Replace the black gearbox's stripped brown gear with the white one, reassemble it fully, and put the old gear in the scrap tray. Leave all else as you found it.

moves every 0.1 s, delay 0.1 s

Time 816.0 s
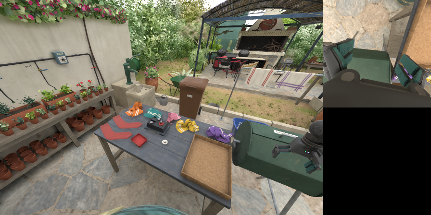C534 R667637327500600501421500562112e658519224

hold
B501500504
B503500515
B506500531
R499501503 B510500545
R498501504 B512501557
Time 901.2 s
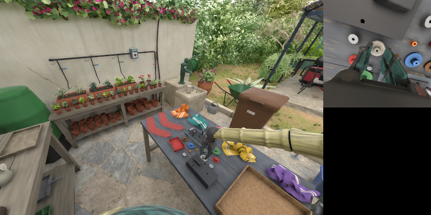C534 R582687370500600500444500583033e639564287

R500513499
R500515499
R500513500
R500508500
R500504500
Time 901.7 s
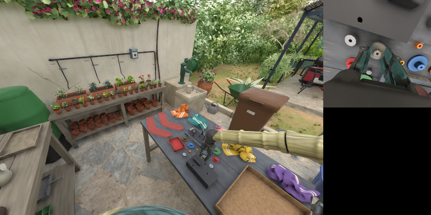C534 R582693370500600500444500583033e639568288

R500501500
hold
R499500500500500500476
hold
hold
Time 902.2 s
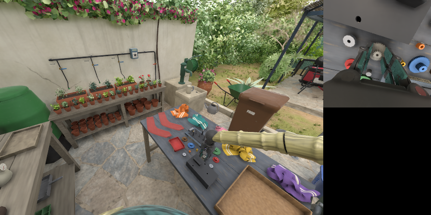C534 R582694370500600500444500583026e638568289

hold
hold
hold
R500493501
R500485503
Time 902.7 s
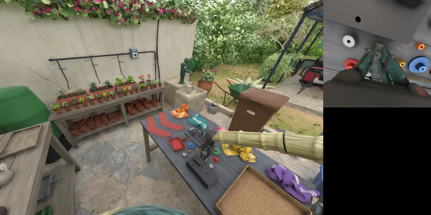C534 R582693370500600500444500583014e639567288

R500475514
R500468526
R499465540
R499467548
R498468553
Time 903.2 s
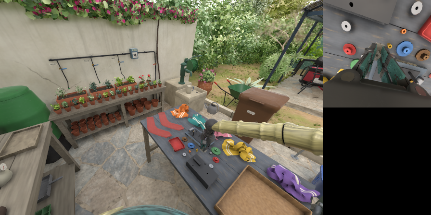C534 R582677386500600499444501583014e633563293

R499470555
R499476557
R499483558
R499491557
R499498551
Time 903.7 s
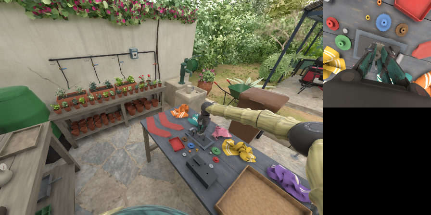C534 R582665416499600498444501583014e615570308

R498509536
R499519520
R501521508
R501518502
R499510500
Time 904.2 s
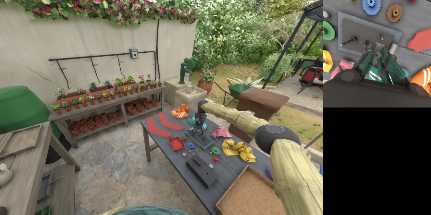C534 R581673427500600499444500583014e603580314

hold
R500499500
hold
hold
R501502499
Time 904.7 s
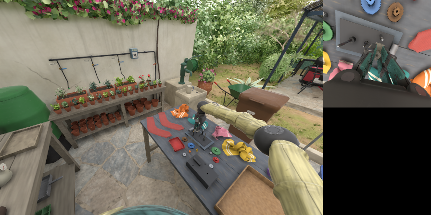C534 R582674427500600500444500583014e603581314

R501505499
R500506499
R500505500
R500505500e498501501
R500507500e497500501
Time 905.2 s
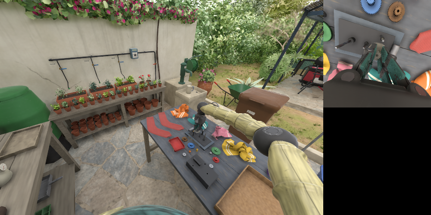C534 R582676427500600499444500583014e603582315

R500507500e499503500
R500506500e499504500
R501505500
R501506500
R501506500
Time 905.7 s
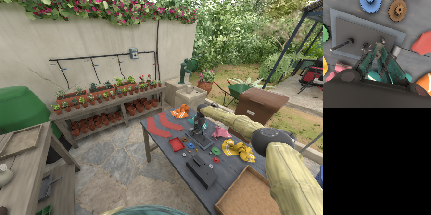C534 R582681427500600500444500583014e602585315

R501506500
R501505500
R501505500
R501505500
R501506500
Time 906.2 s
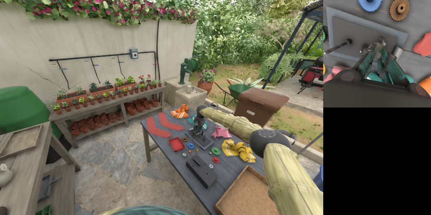C534 R582684427500600500444500583014e601587315

R501506500
R501505500
R501505500
R501506500
R501506500
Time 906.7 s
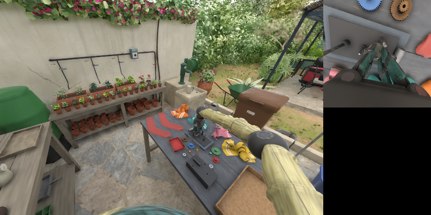C534 R582687427500600499444500583014e601589315

R501505500500500500519
hold
hold
hold
hold
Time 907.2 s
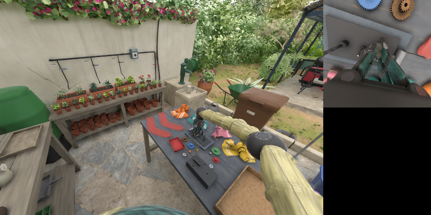C534 R582688427500600499444500583019e600590315

R500500500
hold
hold
hold
R500493500
R500484500
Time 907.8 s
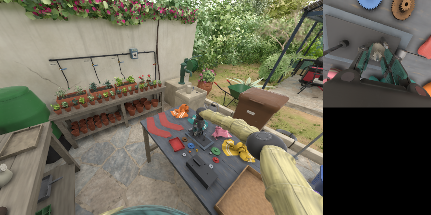C534 R582687427500600499444500583034e600589315

R500472500
R499465499
R498464497
R495469492500500500500
R487483479
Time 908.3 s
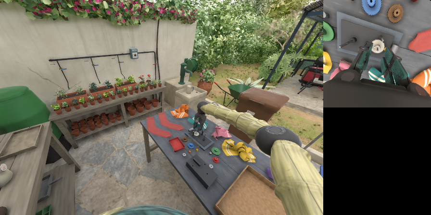C534 R580669424500600500444500583034e606577313

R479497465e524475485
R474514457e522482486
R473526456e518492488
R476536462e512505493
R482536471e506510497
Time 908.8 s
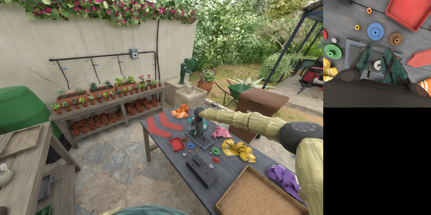C534 R568679405501600500444500583034e616570307

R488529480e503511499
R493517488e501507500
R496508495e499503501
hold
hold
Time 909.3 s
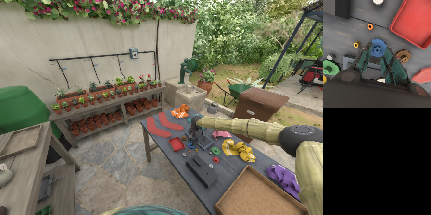C534 R565687399500600500444500583034e616573307

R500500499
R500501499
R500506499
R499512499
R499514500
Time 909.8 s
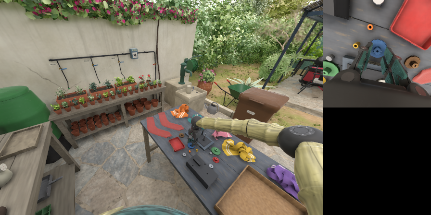C534 R564690398500600500444500583034e616575307

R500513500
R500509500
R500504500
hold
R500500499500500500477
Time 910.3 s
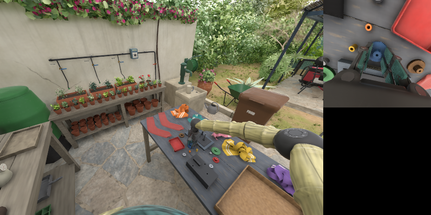C534 R564694399500600500444500583033e616577307

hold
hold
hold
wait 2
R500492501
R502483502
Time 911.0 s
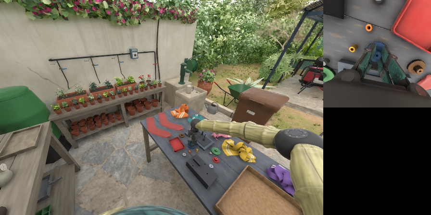C534 R564693398500600500444500583017e616577307

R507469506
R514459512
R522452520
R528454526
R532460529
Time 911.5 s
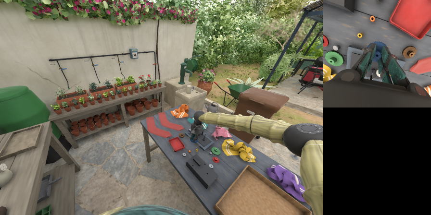C534 R572674405500600500444500583017e618568305

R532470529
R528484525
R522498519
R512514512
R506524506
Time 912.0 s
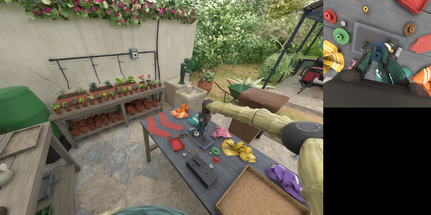C534 R587664418499600499444500583017e615571308

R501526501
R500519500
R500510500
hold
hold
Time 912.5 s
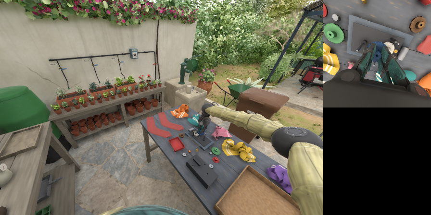C534 R587674419500600500444500583017e614577309

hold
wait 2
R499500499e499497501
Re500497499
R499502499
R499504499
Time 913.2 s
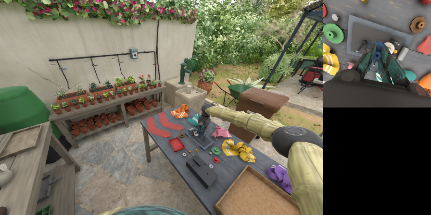C534 R587674418500600500444500583017e614576309

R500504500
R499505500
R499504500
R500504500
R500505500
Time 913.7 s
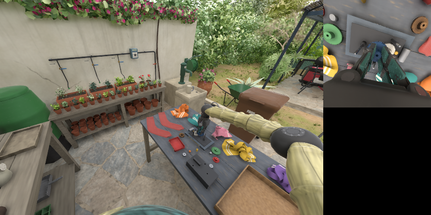C534 R587677418500600500444500583017e613577309

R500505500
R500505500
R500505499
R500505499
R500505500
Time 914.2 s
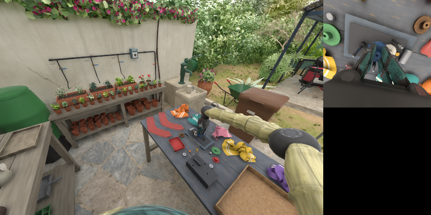C534 R587679418500600500444500583017e613579309

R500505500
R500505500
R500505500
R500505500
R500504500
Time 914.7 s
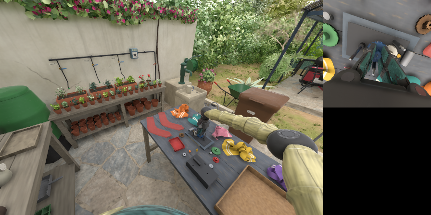C534 R587682418500600499444500583017e612581309

R500504500
R500505500
R500505500500500500517
hold
hold
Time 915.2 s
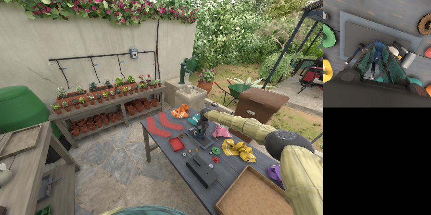C534 R587685419500600500444500583035e612583310

hold
hold
hold
hold
hold
R500494499
